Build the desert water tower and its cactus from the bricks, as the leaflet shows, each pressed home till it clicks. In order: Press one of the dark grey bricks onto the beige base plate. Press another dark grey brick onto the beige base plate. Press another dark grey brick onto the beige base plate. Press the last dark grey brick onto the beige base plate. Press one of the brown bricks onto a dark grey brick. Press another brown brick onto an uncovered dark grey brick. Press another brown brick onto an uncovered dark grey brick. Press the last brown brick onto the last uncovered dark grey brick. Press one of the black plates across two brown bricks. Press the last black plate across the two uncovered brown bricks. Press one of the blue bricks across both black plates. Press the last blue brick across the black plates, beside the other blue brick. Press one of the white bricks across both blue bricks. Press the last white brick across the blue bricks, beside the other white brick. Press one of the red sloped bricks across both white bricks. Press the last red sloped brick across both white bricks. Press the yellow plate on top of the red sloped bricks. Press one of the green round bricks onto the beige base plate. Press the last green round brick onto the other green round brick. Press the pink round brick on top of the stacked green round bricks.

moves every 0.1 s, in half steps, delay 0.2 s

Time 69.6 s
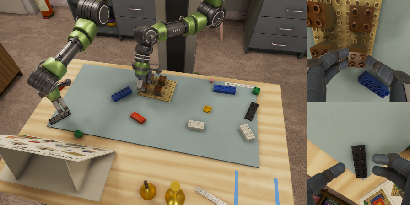C553 R387688390500600500559500419043t500470629i512529631m488530630e432619454 L476690418499600504467503406025t500519643i512477645m488477645e554644479

R486494489 L506502505t500501500i500501500m500501500
R475494480 L505500503t500501500i500499500m500499500
R470494476499500498500 L505500503t500502500i500497500m500497500
R473496479 L503496503t500502500i500497500m500497500
R481498485 L503492503
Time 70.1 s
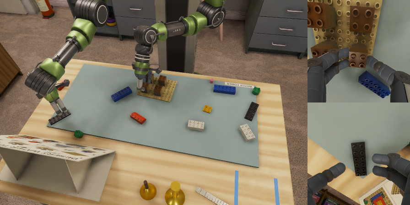C553 R385688388500600500559500419043t500470629i512529631m488530630e430616452 L476690418499600504467504406028t500521644i512476646m488476646e554644480

L501480504i500499500m500499500
L504470501m500501500
L522464496500492500500m500501500
L547464488500484500500t500503500i500499500m500499500
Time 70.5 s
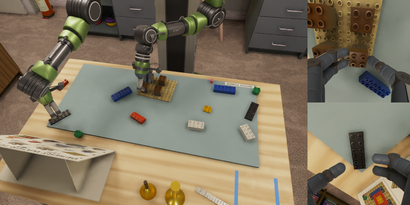C553 R381687385501600500559500419043t500470629i512529631m488530630e426609446 L477689418500600504467504406033t500524644i512473646m488474646e554644480

L579472478500474500500t500505501i500498500m500497500
L606480470498466501500t500506502m500497501
L626488467498460499500i500498501
L633492464498456499500
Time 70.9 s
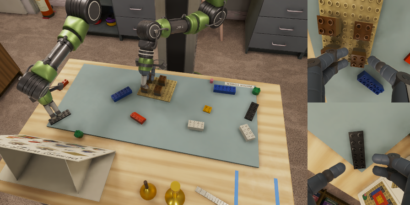C553 R381688385501600500559500419043t500470629i512529631m488530630e426609446 L483683416499600504474503404036t500526644i512473646m488473646e557644481

L635496464499454498500m500499500
L633500464499454498500t500501500
L633502464499454498500
L633502464498456499500
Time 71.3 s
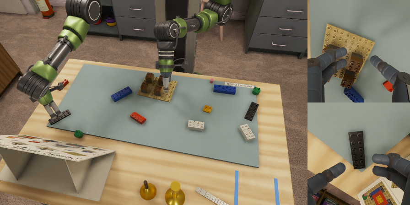C553 R381688385501600500559500419043t500470629i512529631m488530630e426609446 L506682409498600503501503400042t500530646i512471647m488471646e565645487

L633504464498456499500
L633504464497456497500
L633506464499454496500
L633506464499454496500
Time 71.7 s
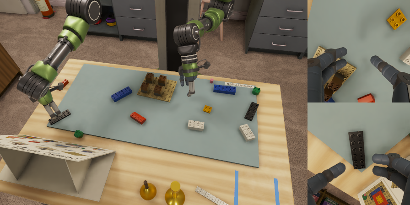C553 R381688385501600500559500419043t500470629i512529631m488530630e426609446 L526682403498600502524502403043t500531646i512471647m488470646e567644491

L633508464499456498500
L635508462499456498500
L635510462499456496500
L633510462499456496500
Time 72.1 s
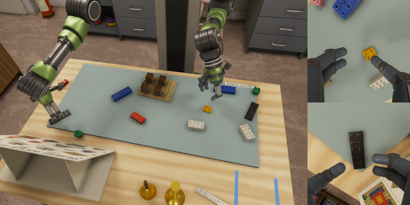C553 R381688385501600500559500419043t500470629i512529631m488530630e426609446 L548683397498600501548502412043t500531646i512471647m488470646e566644492

L631512465499456496500
L629512463499456496500
L616512467499460496500
L598510471499468498500
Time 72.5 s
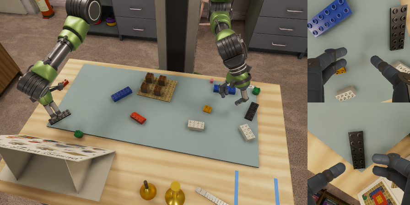C553 R381688385501600500559500419043t500470629i512529631m488530630e426609446 L570685390499600501569502428043t500531646i512471647m488470646e565645488

L573508480499476498500
L550506487499484498500
hold
hold
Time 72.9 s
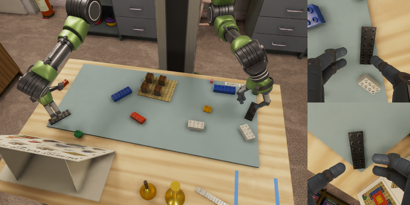C553 R381688385501600500559500419043t500470629i512529631m488530630e426609446 L588687385499600501583501444043t500531646i512471647m488470646e565644479

hold
hold
hold
hold
Lt500502501i500498501m500498501
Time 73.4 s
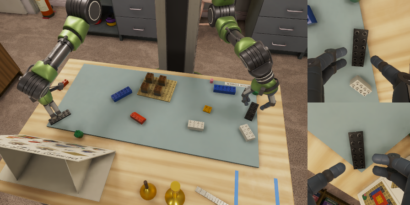C553 R381688385501600500559500419043t500470629i512529631m488530630e426609446 L590688384500600500584500446043t500531646i512471647m488470646e565644479

Lt500513503i500487503m500487503
Lt500527503i500474502m500476503
Lt500535501i500463500m500463501
Lt500532497i500466497m500466497
Lt500521496
Lt500511497m500490497
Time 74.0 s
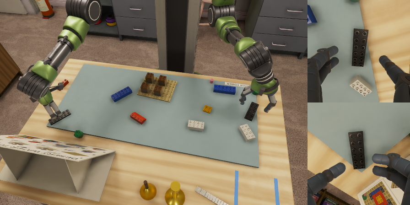C553 R381688385501600500559500419043t500470629i512529631m488530630e426609446 L590688384500600500584500446088t500554649i512448650m488449650e565644479

hold
hold
R501496502500498500500e499506498 L502498501e501506496
Re502516501 Le501514496
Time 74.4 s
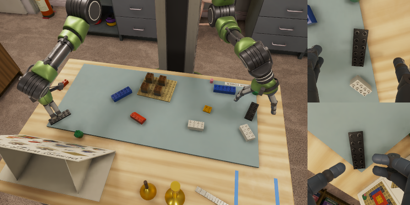C553 R381688385501600500559500419043t500470629i512529631m488530630e426609446 L590688384500600500584500446126t500575645i512426647m488427647e565644479

Re503530503 Le500524494
Re504540505 Le502532491
Re504546505 Le501538489
Re503546503 Le501540489
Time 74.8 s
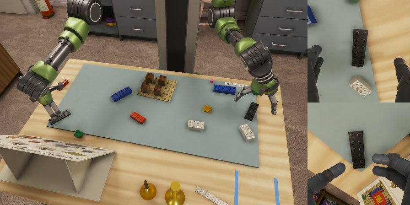C553 R381687384501600500559500420043t500470629i512529631m488530630e427614447 L591688384500600500584500446126t500575645i512426647m488426647e565647478

R501498502e501540502 Le501536489
R501500502e500530500 L501500502e502528491
Re499516498 Le500518494
hold
